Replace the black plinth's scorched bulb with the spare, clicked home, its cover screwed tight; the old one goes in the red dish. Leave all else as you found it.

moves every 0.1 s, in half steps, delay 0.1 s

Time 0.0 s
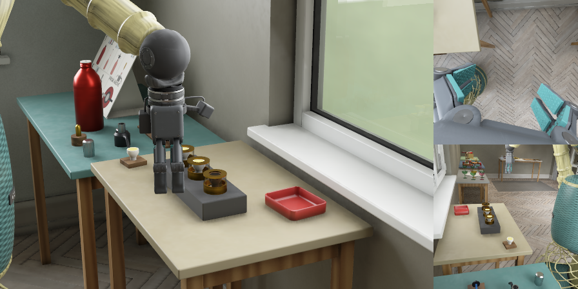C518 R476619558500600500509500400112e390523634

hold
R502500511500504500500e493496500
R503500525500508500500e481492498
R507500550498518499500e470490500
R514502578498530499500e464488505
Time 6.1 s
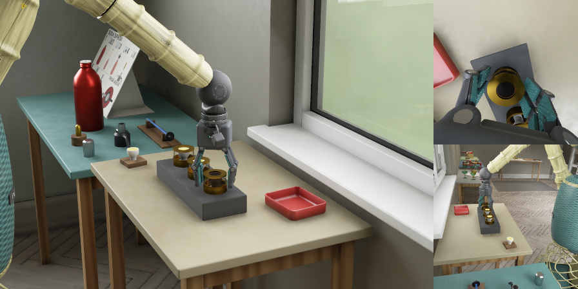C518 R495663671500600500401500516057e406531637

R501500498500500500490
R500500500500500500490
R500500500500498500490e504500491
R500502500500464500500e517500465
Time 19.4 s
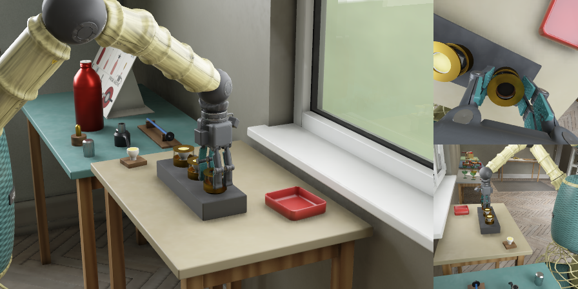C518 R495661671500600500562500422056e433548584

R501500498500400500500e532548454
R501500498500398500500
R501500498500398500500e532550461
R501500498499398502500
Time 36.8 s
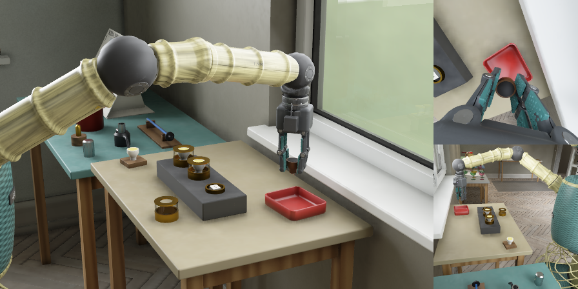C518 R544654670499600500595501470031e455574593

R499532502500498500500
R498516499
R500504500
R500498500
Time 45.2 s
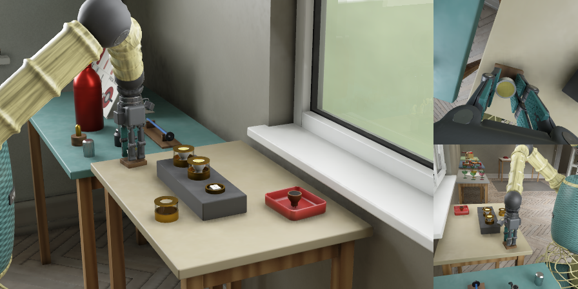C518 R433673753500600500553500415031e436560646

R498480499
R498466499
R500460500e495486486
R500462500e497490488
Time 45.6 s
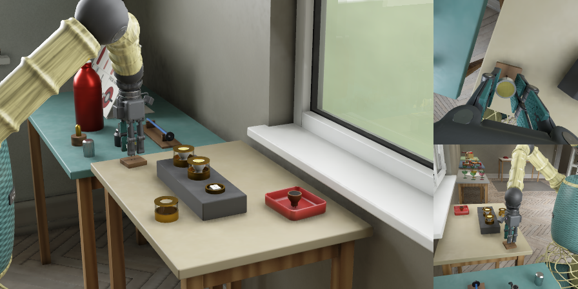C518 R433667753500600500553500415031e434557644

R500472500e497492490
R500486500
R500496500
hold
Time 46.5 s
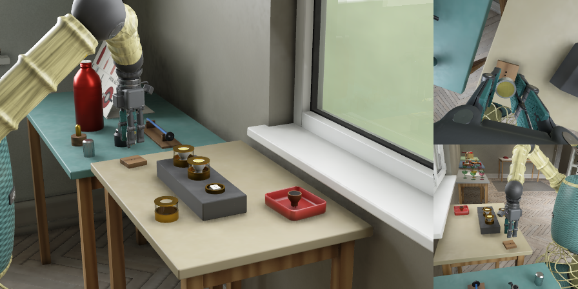C518 R433658753500600500554500416031e433554641

R524428468500468500500e517496445
R544446443500460500500e530506427
R557472425499456502500e540516415
R562492419499454502500e544526413
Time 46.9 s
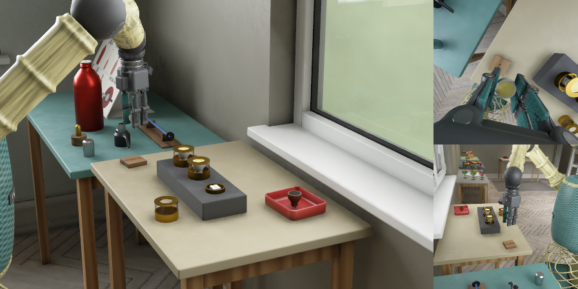C518 R440644744500600501574500433031e439555626

R563500417497454500500e542530411
R563500417498456499500e538530413
R564500416498456499500e532532411
R563500414497456500500e528534413
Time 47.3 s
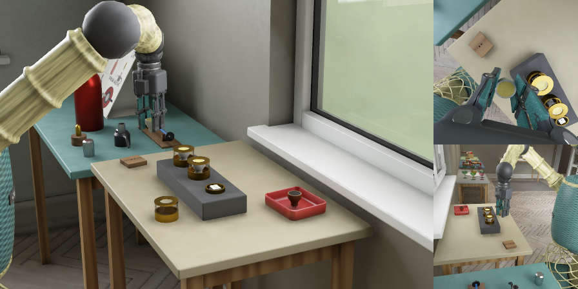C518 R454644726500600501592500462031e447562606

R561500416499456502500e524536415
R563500417500454500500e519534416
R563500417498454499500e516536419
R564498416498456499500e514538422
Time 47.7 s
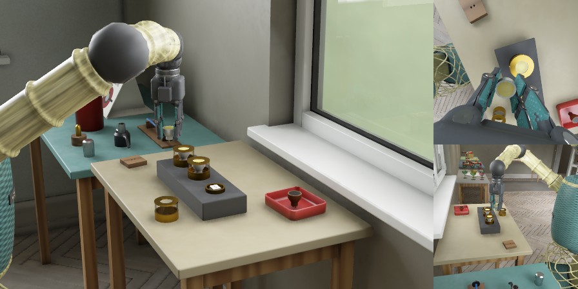C518 R466644710500600501600500491031e451568591

R563500417498456499500e510538424
R563500417500456500500e506536426
R563500417499460502500e503534430
R562500419498468499500e498530436
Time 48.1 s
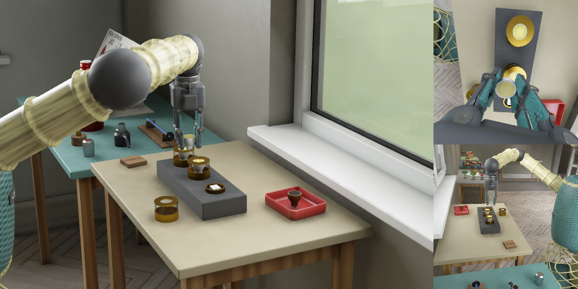C518 R480644691500600501597500525031e453576574

R558506424498480499500e496528442
R551516433e496524452
R535536454498498499500e500524467
R517552478e506526482
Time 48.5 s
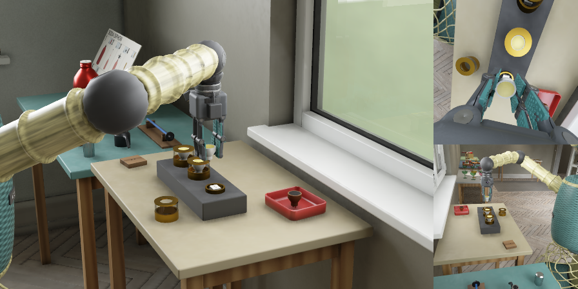C518 R493647673500600500592500540031e453584559

R505554494
R502544501500500500500
R499532502
R500522500
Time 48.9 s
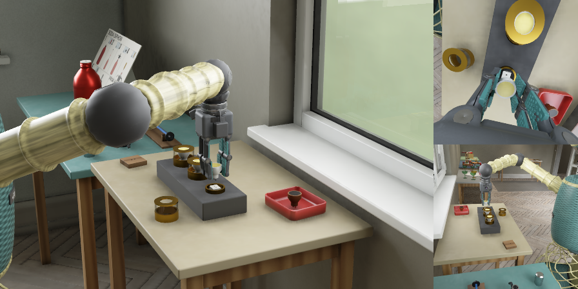C518 R494657671500600500592500540031e454588559

R500510500
hold
hold
hold
R500504500
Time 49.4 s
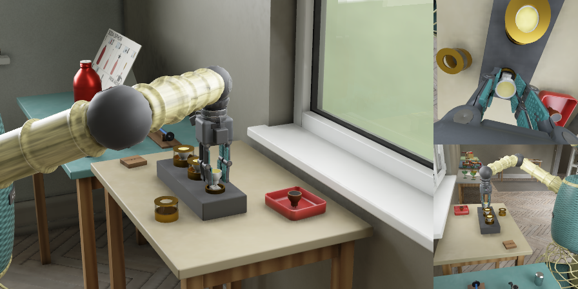C518 R495659671500600500592500540031e454588559

R500510500
R500510500
R499506502
hold
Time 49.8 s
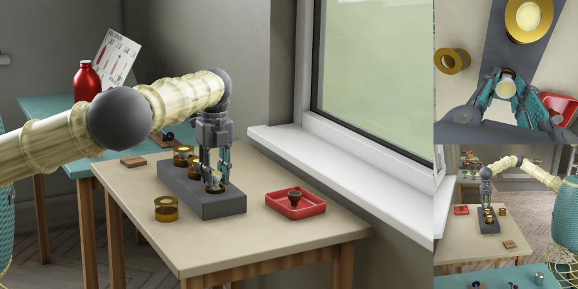C518 R495661671500600500592500540031e455589559

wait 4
R499498502
hold
hold
hold
R499506502
R499512502e504512498
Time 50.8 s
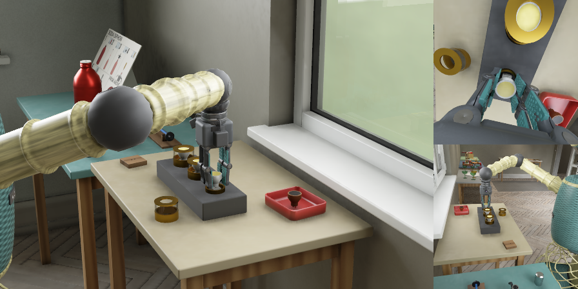C518 R495661671500600500592500540031e455589559

R499516502e506514499
R499524502e506514499
R499528502
R499530502
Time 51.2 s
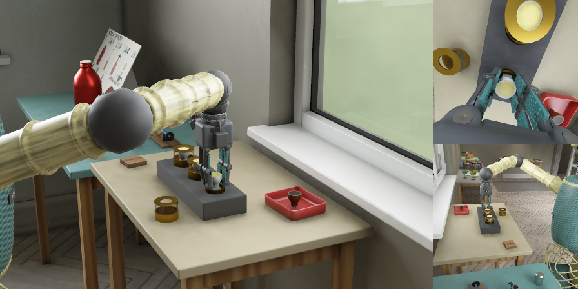C518 R495662671501600500592499540031e455590558

R499532502
R499530502
R499522502
R499512502
R499504502
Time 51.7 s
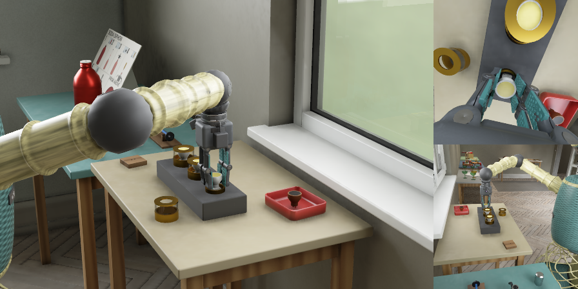C518 R495662671501600500592499540031e455590559

R498498503
R498496503
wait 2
R498496503499500502525
hold
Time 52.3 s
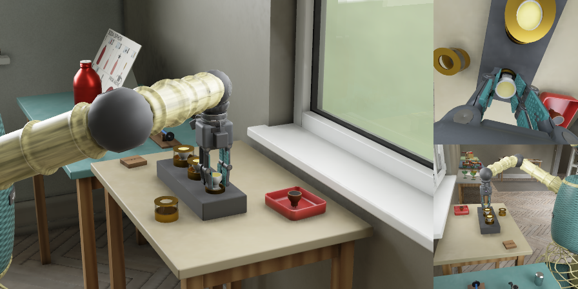C518 R495662671501600500592499540031e455589559

R499498502500500500500
hold
R501492498
R500480500e498498499
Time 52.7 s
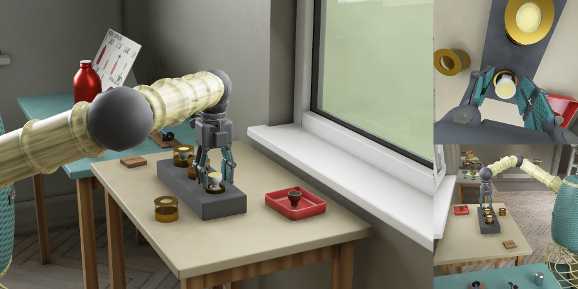C518 R494661671500600500592500540056e455589559

R497458500500496500500e494490498
R497436498500492500500e490480497
R479432491500478500515
R445452476500460500500
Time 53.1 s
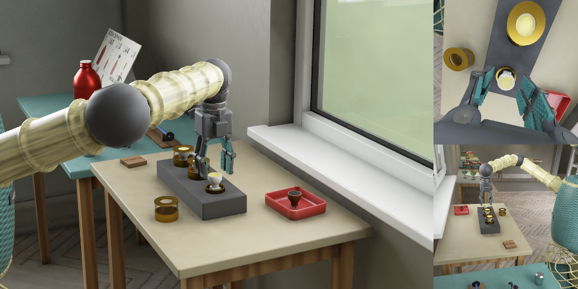C518 R494653671500600500590500543056e453587558

R422476464500448500526e477500447
R413490459499444502500e480512444
R412506461499442502520e481518445
R417522464499442502500e483522449
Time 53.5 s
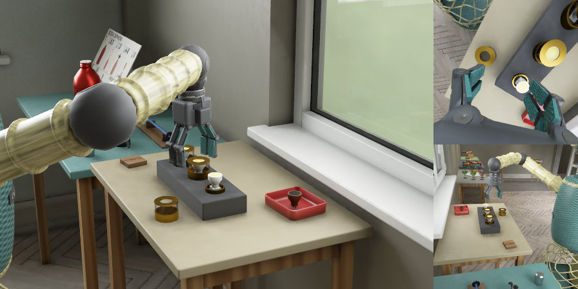C518 R479645664501600500570499572086e448585548

R433536472499442502509e493530462
R461552483499442502500e505540476
R482552494499452502500e511538488
R496540499500470503500
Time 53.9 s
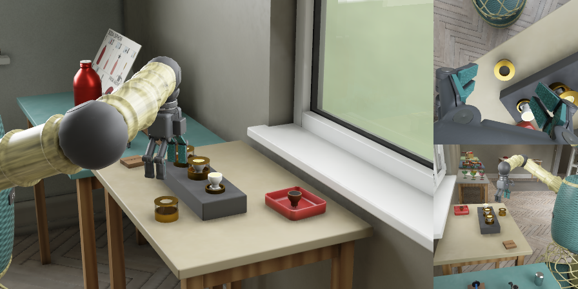C518 R465652658501600500533499595106e446591540

R499522502499484502500
hold
hold
hold
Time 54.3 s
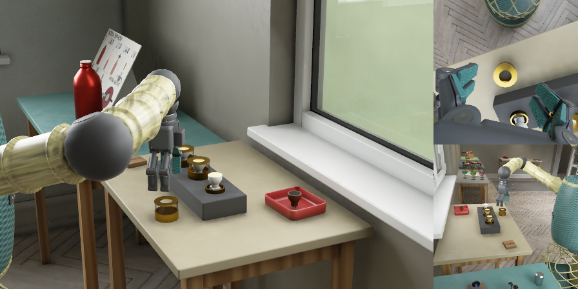C518 R465658658500600500518500598106e448595539

hold
R500516500500500500493
R500532500500500500484
R501546498
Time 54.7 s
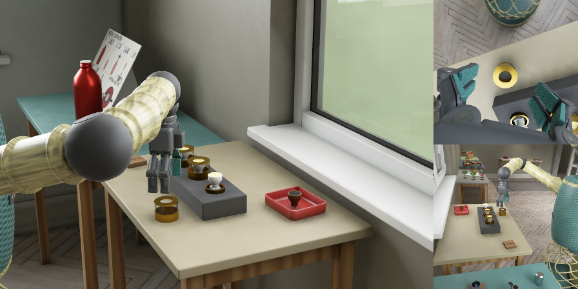C518 R465661658500600500518500598098e448596539

R500554500500500500491e511530496
R499550502
R500542500
R500528500
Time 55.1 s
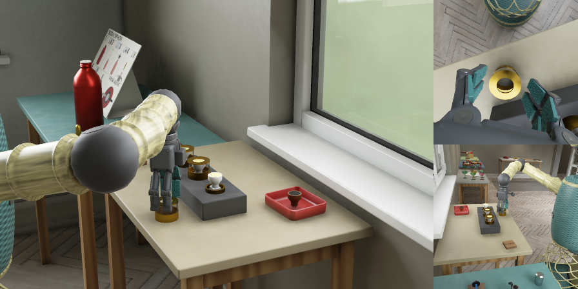C518 R465671658500600500518500598081e450601540

R500518500
R500508500
hold
hold
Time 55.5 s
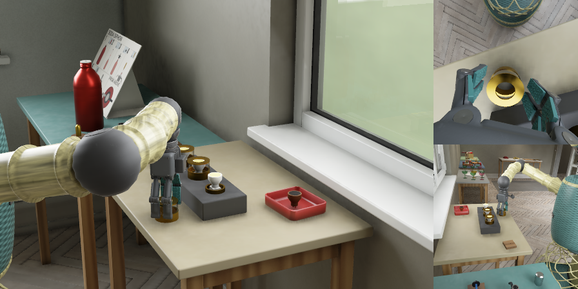C518 R465675658500600500518500598081e451602540

R499500502500500500460
R499500502500500500460
R500500500500500500460
R500500500500500500460
R500500500500500500490
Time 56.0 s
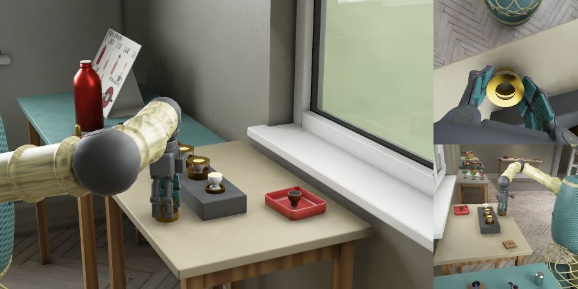C518 R465675658500600500518500598057e451602540

R500500500500500500490
R500500500500500500490
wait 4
R499484502
R499466502e495490496
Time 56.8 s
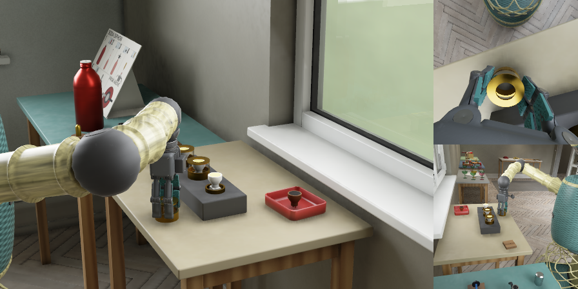C518 R465675658500600500518500598056e451602539

R499440502500498500500e491480496
R500420500500494500500e487468498
R502404501500488500500e484460501
R508400506500482500500e488462506
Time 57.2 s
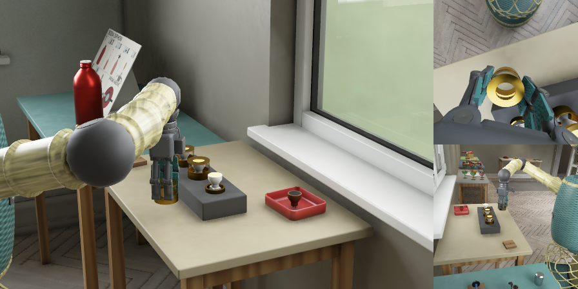C518 R465658658500600500513500599056e448596539

R532416517500478500500e500472523
R561440529499478502500e514484538
R582470537499480502500e525498549
R591490542500478500500e532508554
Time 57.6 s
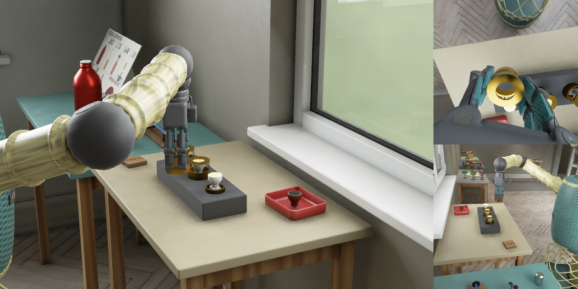C518 R474644662499600500499500600056e449592543

R590504541500478497500e532514554
R581514536500478497500e529518547
R553534526500480497500e523524530
R528552513501484498500e518530513
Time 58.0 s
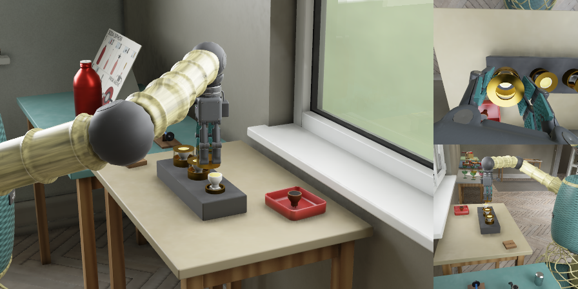C518 R492645670499600500482500598056e455594555

R511556506e510528500
R502546501501496498500e507522498
R500532500e504516498
R500520500
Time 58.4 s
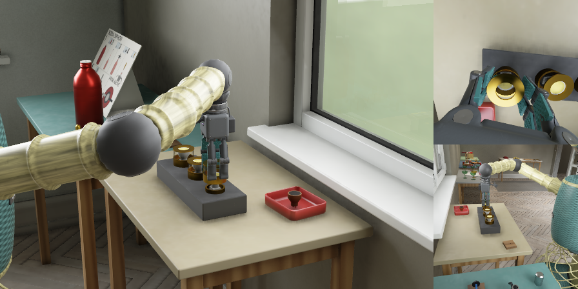C518 R494656671500600500476500597056e458600557

R500510500
hold
hold
R498504499
R498510499
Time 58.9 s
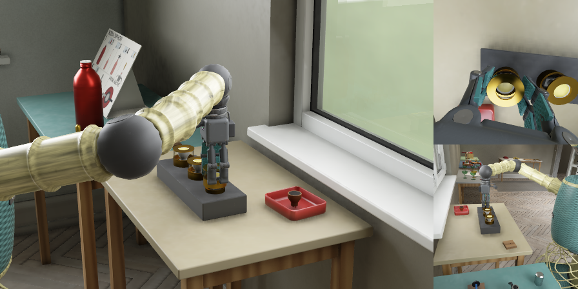C518 R495658671500600500476500597056e458601556

R500512500
R500510500
R499506502
R499504502500502500500
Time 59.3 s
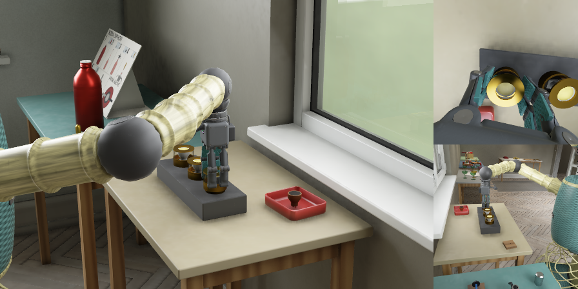C518 R495661671500600500476500597056e459602556

R499504502500510500500
R499504502500520500500e500500500
R499504502500540500500
R499504502500560500500e497490500
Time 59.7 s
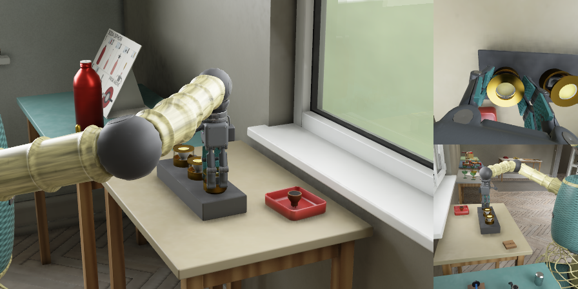C518 R495661671500600500487500599056e458601556

R499506502500580500500
R499506502500596500500e493480502
R499506502500604500500
R499506502500606500500e492476504
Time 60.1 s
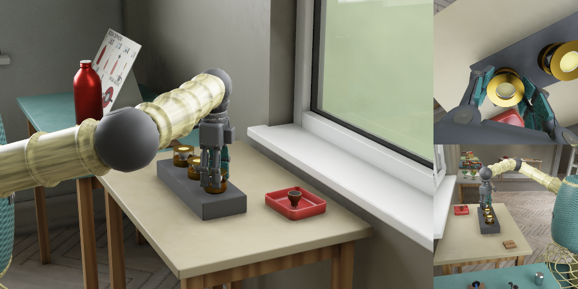C518 R495661671500600500548500588056e457596557

R497506500500604500500e493478502
R497506500500604500500e492474504
R497506500500604500500e491472506
R497506500501606498500e490472507
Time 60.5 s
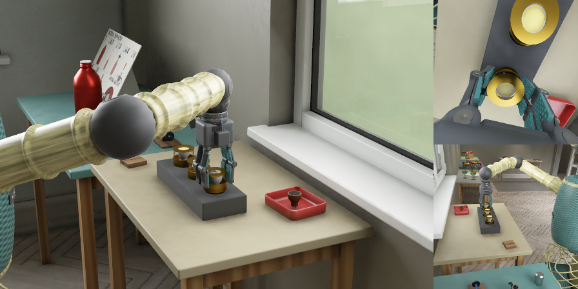C518 R495661671500600500593500538056e456592558

R497506500500606497500
R497506500498604499500e487466510
R497506500500604500500
R497506500500604500500e488466513
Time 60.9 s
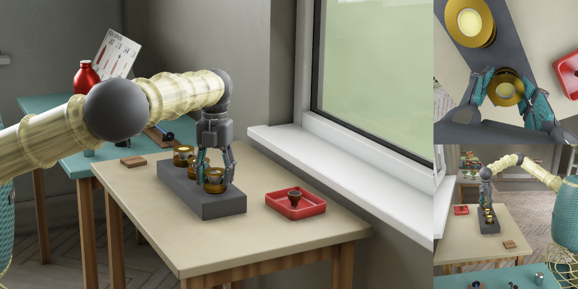C518 R495661671500600500588500452056e452583560

R497506500498606499500e488468513
R497506500500608500500
R497506500500610500500e483458519
R497506500500610500500e483460522
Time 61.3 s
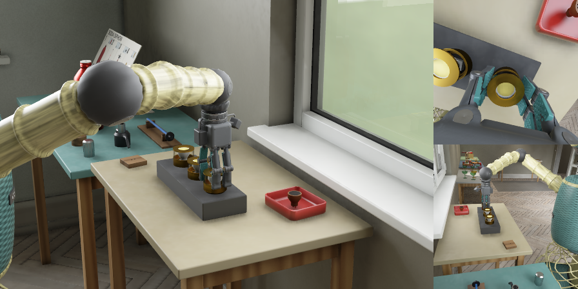C518 R495661671500600501537500407056e450577563

R497506500500610500500e481458525
R499506502500610500500e479456527
R498506503500610500500e480456530
R498506503500610500500
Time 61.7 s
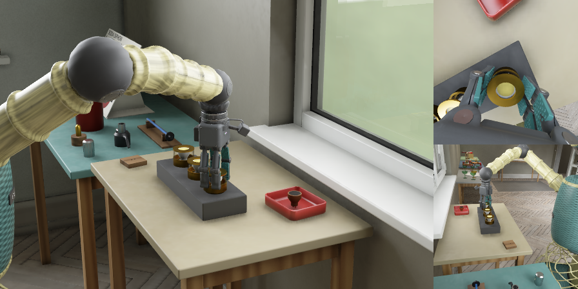C518 R495661671500600500457500410056e445567567

R498506503500610500500e472452537
R498506503500610500500e473454539
R499506502500590500500
R499506502500548500500e487480520
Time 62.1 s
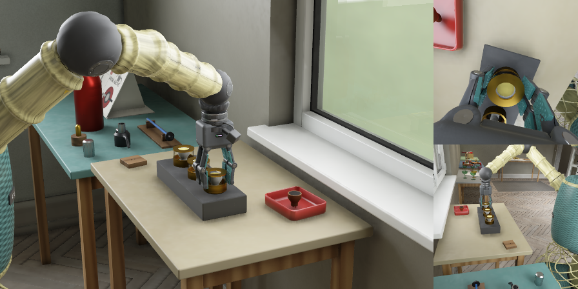C518 R495662671500600500405500470056e440557575

hold
hold
hold
R498506503500500500518
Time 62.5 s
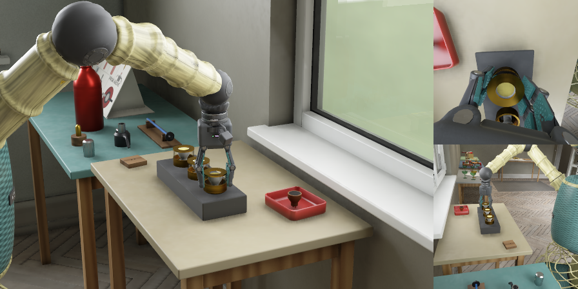C518 R495662671500600500400500490056e438554577

hold
hold
hold
R500498500500478500500
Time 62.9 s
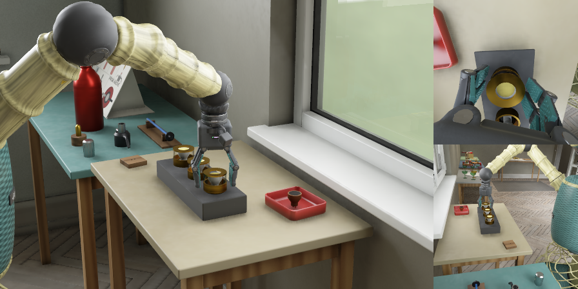C518 R494662671500600500400500490074e438555578

R500500500500436500500e521530473
R500500500500404500500e529546462
R501500498500392500500e529550462
R499500502500390500500e528550466
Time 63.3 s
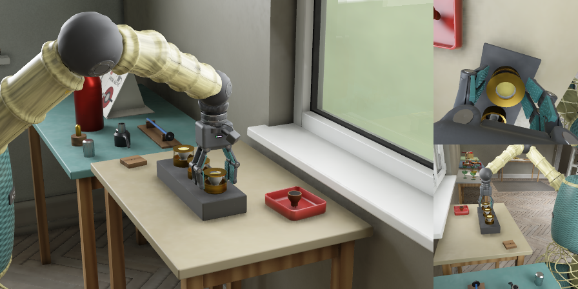C518 R495662671500600500419500442074e443563571

R499500502500390500500e526548469
R500500500500390500500e524546475
R500500500499392502500e523546477
R499500502499392502500
